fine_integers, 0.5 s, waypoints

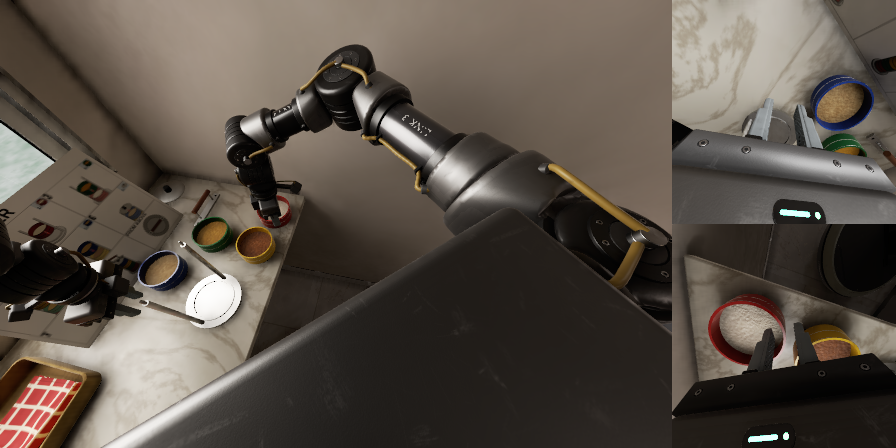R 550 -66 63, 0 1 -100, -98 18 0, 28. L 449 309 114, 0 0 -100, 98 -20 0, 30. Base. Camera 111 -34 648, 47 -27 -84, -50 -87 0
55016,-6591,6298,-20061,24172,103,2808,44945,30947,11353,-24280,-19924,-45,3022,0,0,0

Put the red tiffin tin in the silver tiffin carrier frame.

55069,-6581,4681,-20045,24154,94,8,44999,30858,11336,-24261,-19970,-22,3022,-3,0,-3
